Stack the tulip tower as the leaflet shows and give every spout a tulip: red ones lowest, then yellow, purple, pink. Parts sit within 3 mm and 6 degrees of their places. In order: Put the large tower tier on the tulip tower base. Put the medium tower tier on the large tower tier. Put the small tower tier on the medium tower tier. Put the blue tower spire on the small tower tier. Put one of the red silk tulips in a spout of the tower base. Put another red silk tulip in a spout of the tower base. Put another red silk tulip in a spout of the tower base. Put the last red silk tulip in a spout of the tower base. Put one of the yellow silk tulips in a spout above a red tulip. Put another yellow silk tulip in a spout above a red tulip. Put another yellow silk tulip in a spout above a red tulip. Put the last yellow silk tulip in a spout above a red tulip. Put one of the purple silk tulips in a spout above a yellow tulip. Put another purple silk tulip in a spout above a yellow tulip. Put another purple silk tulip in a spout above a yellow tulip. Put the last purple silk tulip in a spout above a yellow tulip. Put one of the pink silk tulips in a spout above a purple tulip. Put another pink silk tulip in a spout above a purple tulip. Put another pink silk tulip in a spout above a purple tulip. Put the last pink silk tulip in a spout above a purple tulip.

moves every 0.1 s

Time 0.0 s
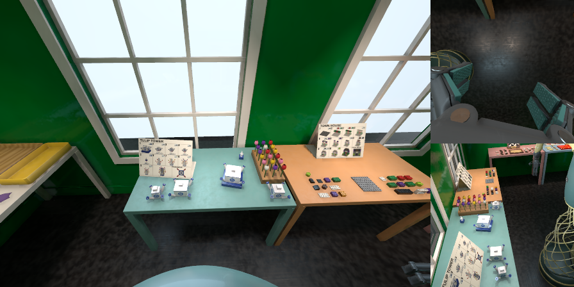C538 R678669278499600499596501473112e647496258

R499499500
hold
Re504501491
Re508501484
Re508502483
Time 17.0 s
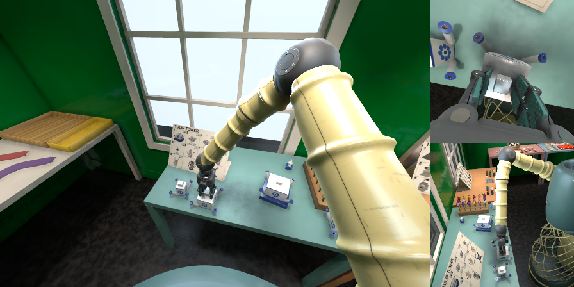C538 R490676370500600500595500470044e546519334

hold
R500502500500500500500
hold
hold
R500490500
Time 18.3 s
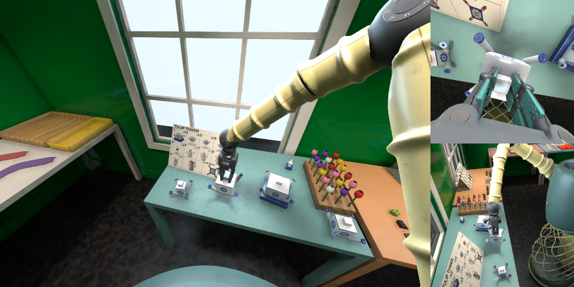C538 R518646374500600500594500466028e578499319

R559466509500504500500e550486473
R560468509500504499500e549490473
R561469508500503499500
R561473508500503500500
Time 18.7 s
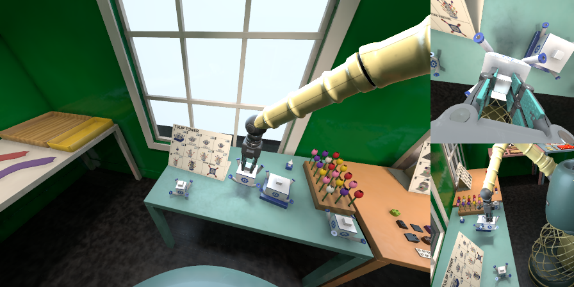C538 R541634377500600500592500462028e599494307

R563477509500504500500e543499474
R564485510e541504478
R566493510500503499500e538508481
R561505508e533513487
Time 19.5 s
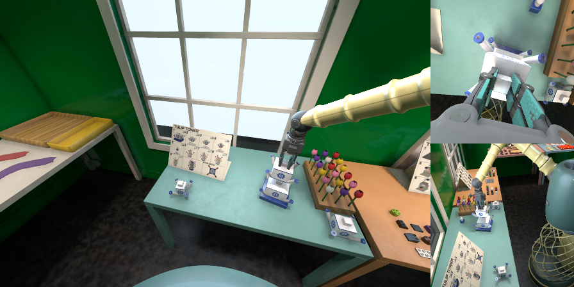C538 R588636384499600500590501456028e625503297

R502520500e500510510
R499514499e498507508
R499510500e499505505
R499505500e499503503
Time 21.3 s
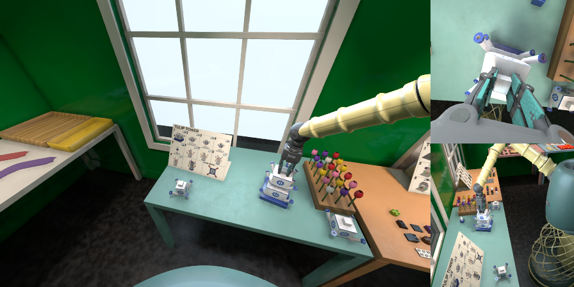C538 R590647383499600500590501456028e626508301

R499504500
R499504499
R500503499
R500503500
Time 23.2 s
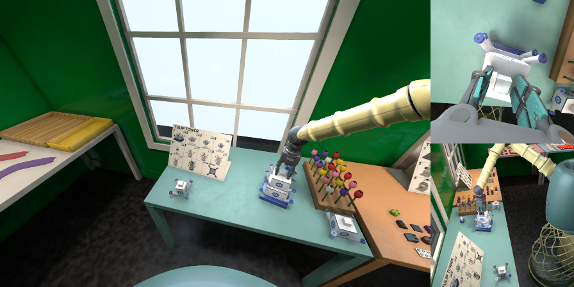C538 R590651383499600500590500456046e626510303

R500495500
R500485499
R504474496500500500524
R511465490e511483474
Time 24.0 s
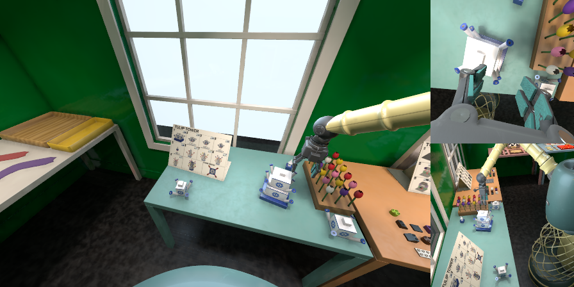C538 R607632369499600501591501459070e638500282

R550501459499496499500e534504453
R549509459499496499500e532508457
R548516461499496499500e530511460
R548521461499496499500e528515462
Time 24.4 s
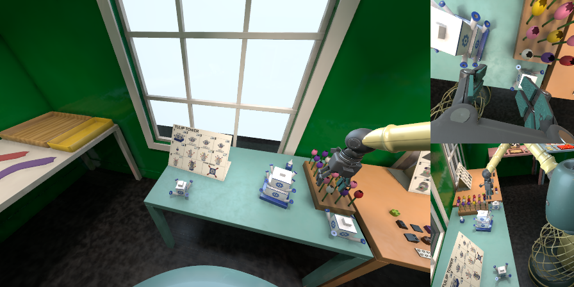C538 R628637352500600501593501464070e652504262

R547525462499496500500e526517465
R545529463500496500500e524519468
R541533466500496499500e521521474
R535537471e518522483
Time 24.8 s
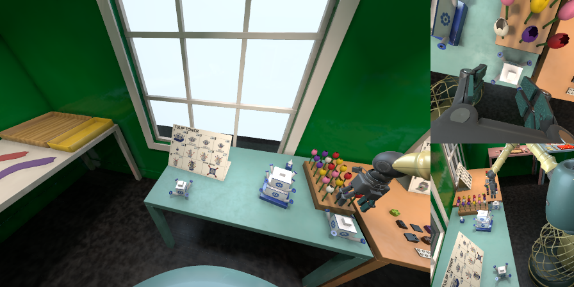C538 R646650337499600501595501470070e663512248

R526538479499498499500e513520495
R515536488e508516506
R506530495e504512512
R501522499e501508513
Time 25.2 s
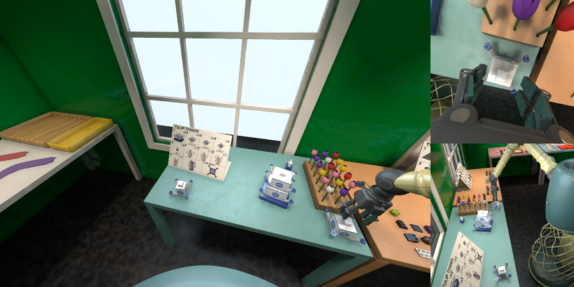C538 R652664332499600500596501471070e667520248

R499513500e500505509
R499505500
hold
R499499500
hold
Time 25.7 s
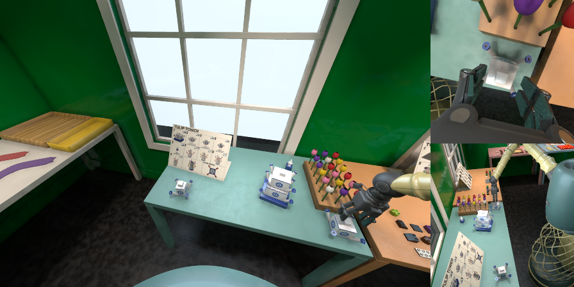C538 R652667332500600500596500471070e667522250

hold
hold
R499499500
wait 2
R499506499500500500478
R498513499
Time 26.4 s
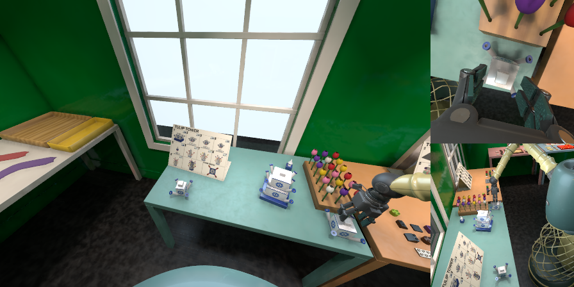C538 R652667332500600500596500471070e667522251

R498518500
R499519500e502510510
R499515500e502509507
R500510499e501506505
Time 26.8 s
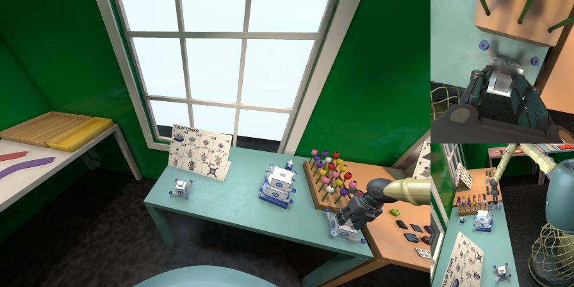C538 R652675332500600500596500471048e668525256

Re500502503
R499501500
hold
R499500500500500500468
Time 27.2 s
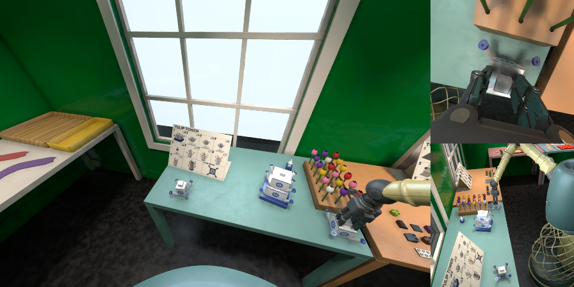C538 R652676332500600500596500471048e668526256

hold
R500499500
hold
hold
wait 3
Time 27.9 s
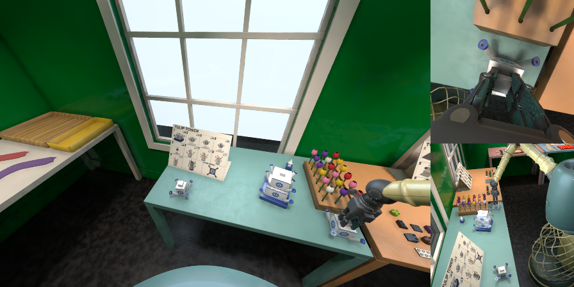C538 R652676332500600500596500471028e668526256

R499488500
R498475501e499488486
R493460505e496481483
R487449510e492476484
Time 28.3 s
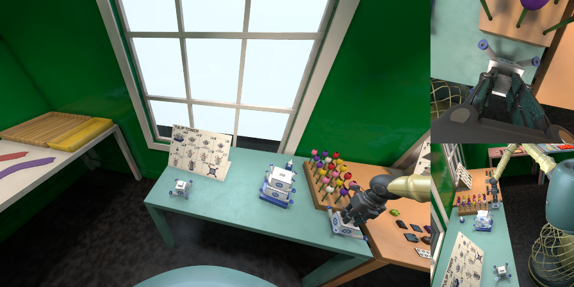C538 R651667332500600500596500471028e667522252

R480442516500501499500e487472489
R476442519500502500500e485472494
R472442522500503500500e483472500
R470445523500504500500e481474505
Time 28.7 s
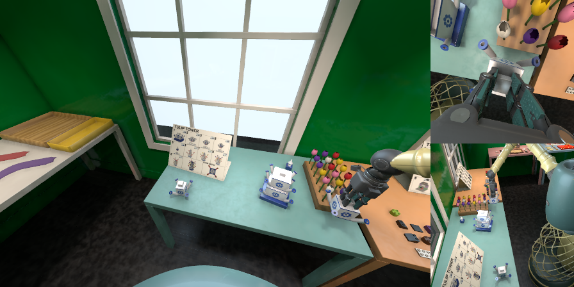C538 R642643340500600500595500468028e661509248

R467449526500504500500e479475510
R464450529500503500500e478477514
R461454531500503500500
R460459533500504501500
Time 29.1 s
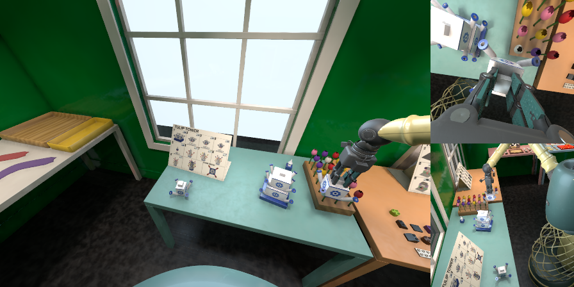C538 R629625350500600500593500464028e651499254

R457465535500504501500e473483528
R454471537500504500500e471486533
R451480539500503500500e468489539
R451489541500503500500e467493542
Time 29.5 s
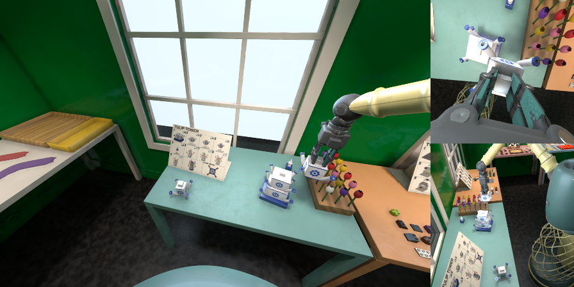C538 R608610368500600499591500458028e638492268

R454503538e470500543
R460514533501501501500
R473523522501501501500
R485526512
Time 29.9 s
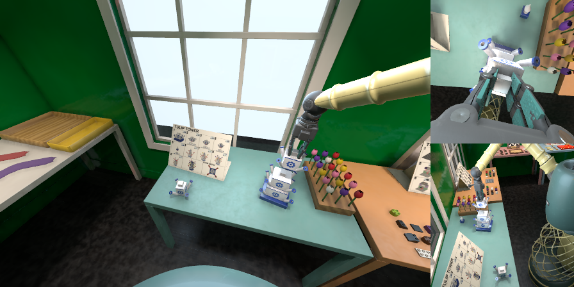C538 R591615381500600499590500456028e627493286

R495525504
R500521500e502510510
R501515499
R500510499
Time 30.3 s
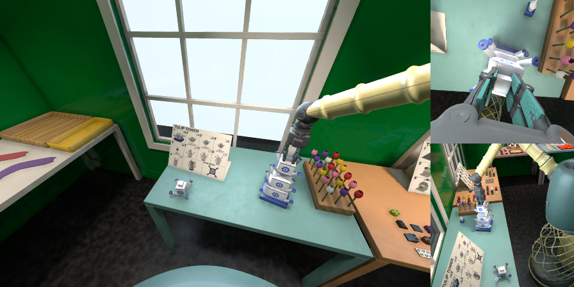C538 R590624382499600500590500456028e626497291

R500505500
R499502500
hold
R500500499
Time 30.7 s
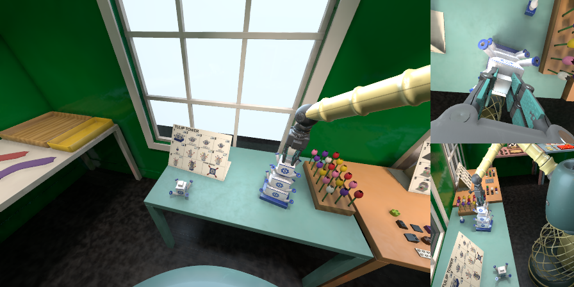C538 R590626383500600500590500456028e626498292

hold
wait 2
R500499500
R500501500
R500503500
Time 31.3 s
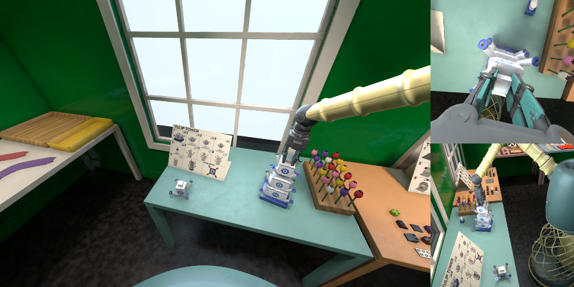C538 R590627382500600500590500456028e626498292

R500504500
R500504499
R500504499
R500504499
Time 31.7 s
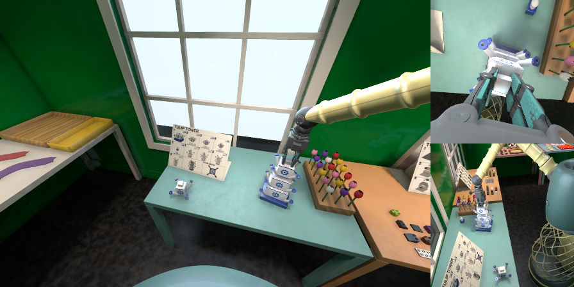C538 R590629382499600500590501456028e626499293

R500504500
R500504500
R500504500
R500504499
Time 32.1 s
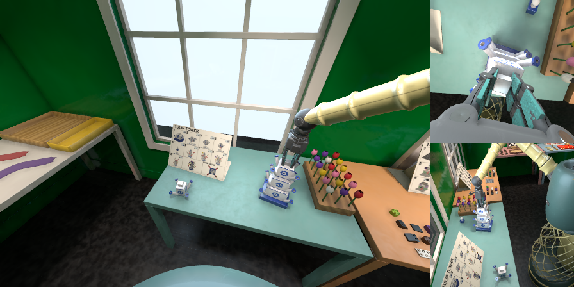C538 R590631382499600500590501456028e626500294

R500504499
R500504499
R500504500
hold
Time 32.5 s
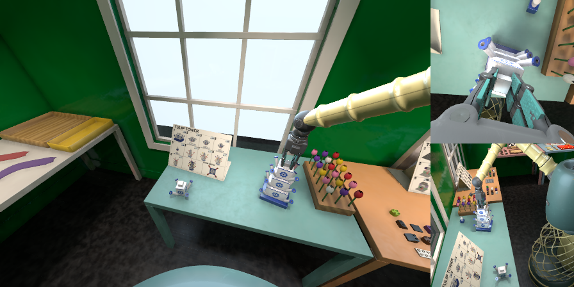C538 R590633383499600500590501456028e625500295

hold
hold
R500499500
hold
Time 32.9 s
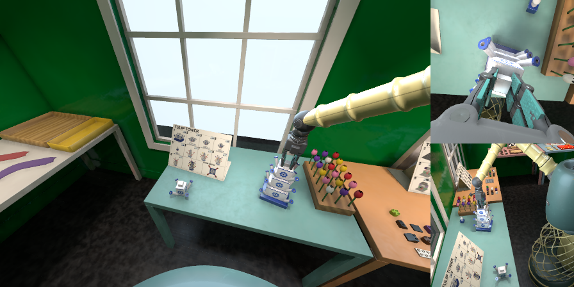C538 R590633383500600500590500456028e625500295

hold
hold
R500500500500500500518
hold
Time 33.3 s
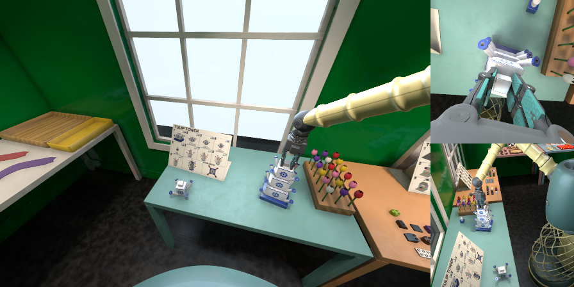C538 R590633383500600500590500456031e625500295

hold
hold
R500496500500500500524
R500487499
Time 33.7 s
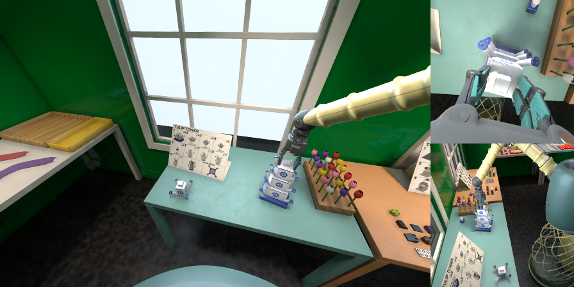C538 R590632383500600500590500456067e625500295

R495476499
R485466499e494485489
R470464500e487483493
R453470501500499500500e476483502
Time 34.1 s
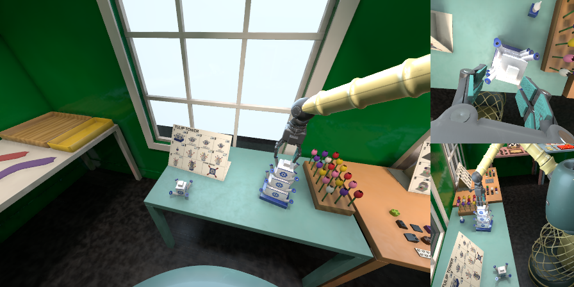C538 R581618383500600500590500456070e622494291

R440480502500497500500e468485510
R434490502500496500500e464490517
R433499501499496500500e462495521
R433506501499495500500e461499524
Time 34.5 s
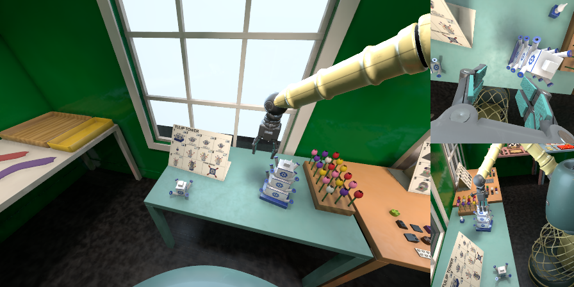C538 R554615383500600500592499461070e606489297

R434511502500495501500e461502524
R435514502500495501500e461505525
R436516501500495501500e460507525
R436519501501494501500e458510525
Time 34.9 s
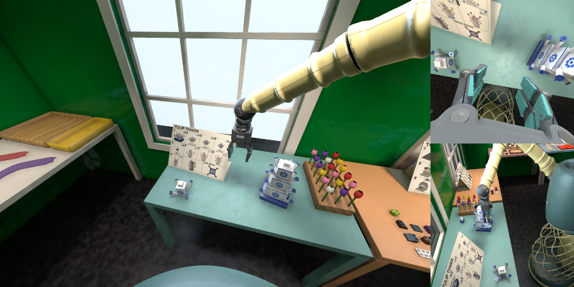C538 R526621384500600499595500468070e588490308

R437521501501495500500e457512524
R437522501500495500500
R437522501500495501500
R437524502501495501500e455519522
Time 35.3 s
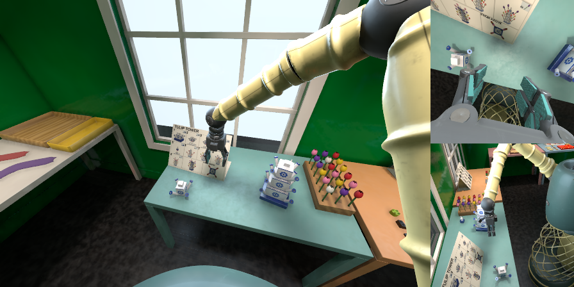C538 R499631384500600499597499476070e568496318

R438525501501495501500e456522521
R440526501500495501500e454524519
R440527502500495500500e453526517
R441529502501495500500e454529516
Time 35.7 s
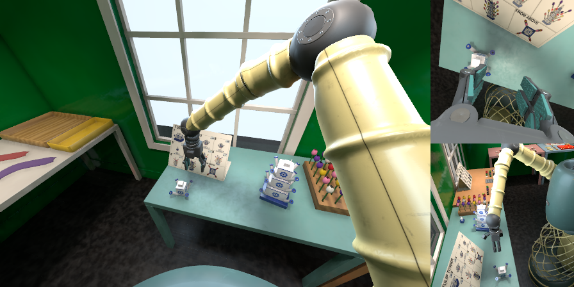C538 R472642385501600499599499483070e548507327

R444532501501496501500e466538520
R450535500e482549525
R461537501501499501500e494554526
R477536502e503551523
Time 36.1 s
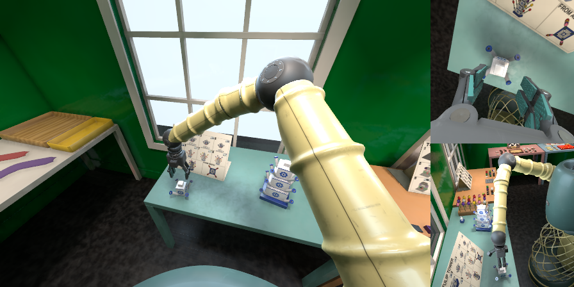C538 R453657384500600499599499486070e538526336

R489531501e510544519
R497524501e513535514
R501516501e511523509
Re507512505
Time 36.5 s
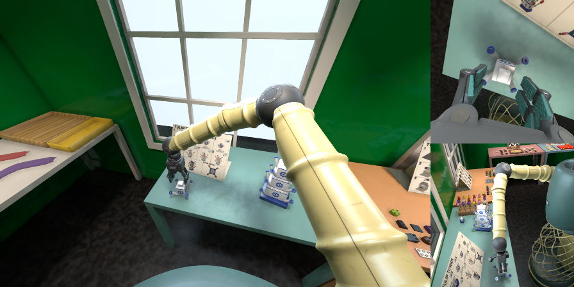C538 R451666385500600500599500486070e542541343

R501501500
R501500500500500500500
hold
R500503501500500500478
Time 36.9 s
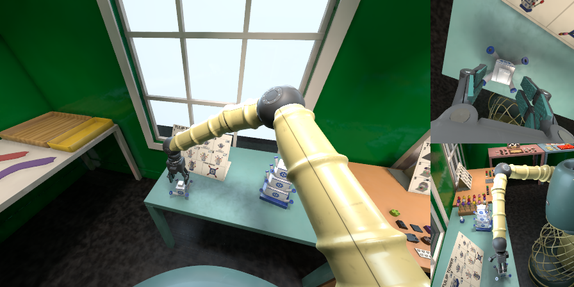C538 R451666385500600500599500486070e543543343

R501509501
R502515501
R502519501
R501519500500499500500e498513503
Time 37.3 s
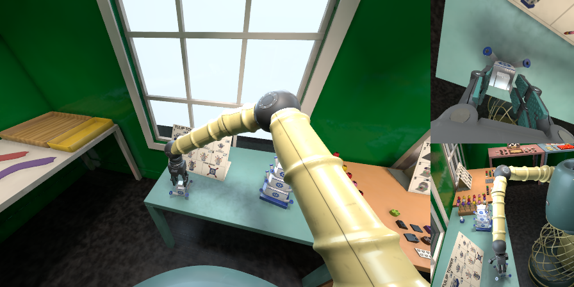C538 R452672386500600500599500486048e541546344

R500515500e502516504
R500510500e505515504
R500504500
hold
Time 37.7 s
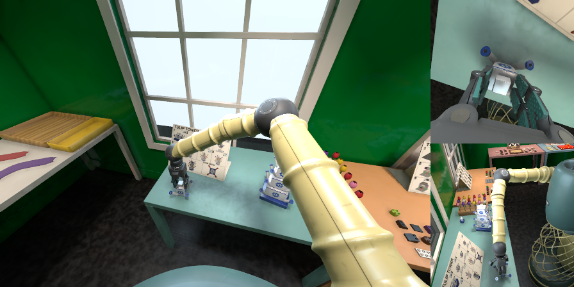C538 R452677386500600500599500487048e542551345

hold
R500500500500500500468
hold
hold
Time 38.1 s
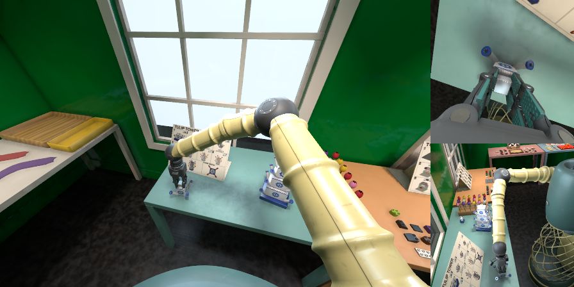C538 R452676386500600500599500487028e543551345

hold
hold
hold
R500492500
R503482500
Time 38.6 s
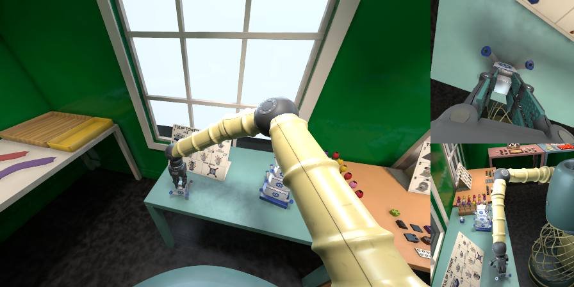C538 R452675385500600500599500487028e543550345

R513472500
R525467499500501500500e528475495
R538462499e539470493
R547459499500502500500e546466489
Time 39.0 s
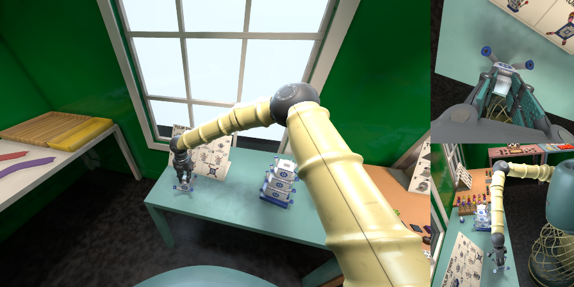C538 R459664385500600501599500486028e554539343

R550458499499503500500e548467486
R552458499499503500500e550468483
R553459499499504499500e549470481
R554460499499505499500e548472479
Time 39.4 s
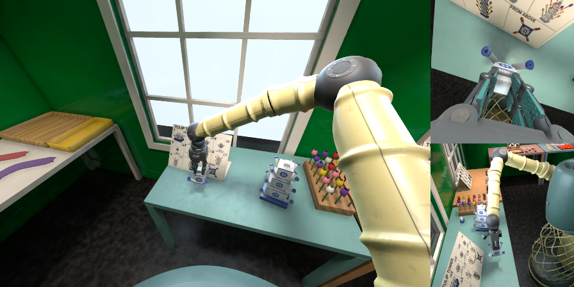C538 R484645385500600501598500481028e574525336

R553460499499505499500e547474476
R554460499500505500500e546475474
R554460499500505500500e545477472
R554460499500504499500e544479471
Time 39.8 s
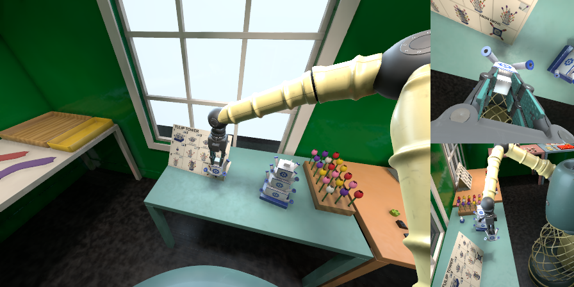C538 R504630384500600501597501475028e595514324

R553461499499504499500e541482470
R553461499499505499500e540484468
R554461499499505500500e539486467
R555462499500505500500e537487466
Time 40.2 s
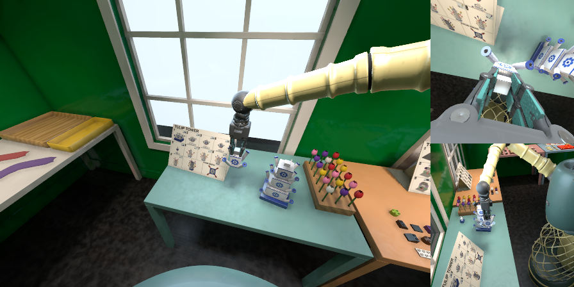C538 R529612384500600500595500468028e613507311

R555462499500505499500e536489466
R555463499500504499500e534492466
R557466500500504499500e532494467
R560471500499505499500e531497467
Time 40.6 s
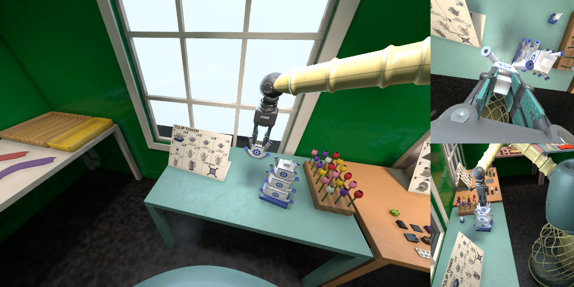C538 R553596383500600501592500462028e628504296

R562479499499505500500e531502469
R563489499500503500500e531507472
R559503499500502499500e529511477
R552516499e524515484
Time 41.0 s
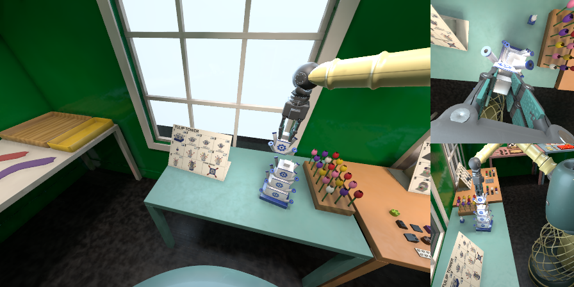C538 R579592383500600500590500457028e641506284

R536525500500501499500e517515492
R520526501e511513499
R509524500
R502521500
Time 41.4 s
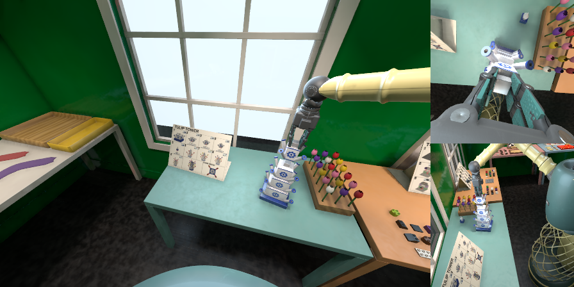C538 R590603383500600500590500456028e647512282

R499515500
R499510500
R499506499
R500503499
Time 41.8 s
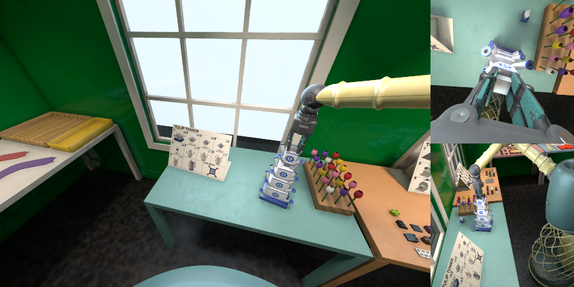C538 R590608383501600500590500456028e647513284

R500501500
hold
hold
hold
R499500500
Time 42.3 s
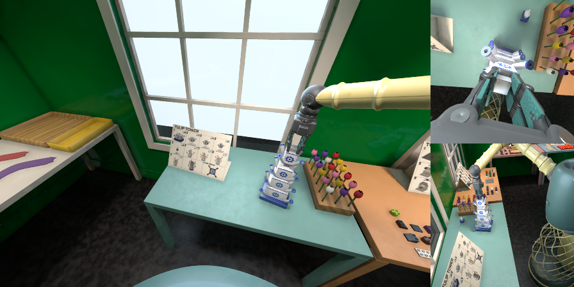C538 R590609383501600500590500456028e647514284

R499501500
R500503501
R500504500
R499504500
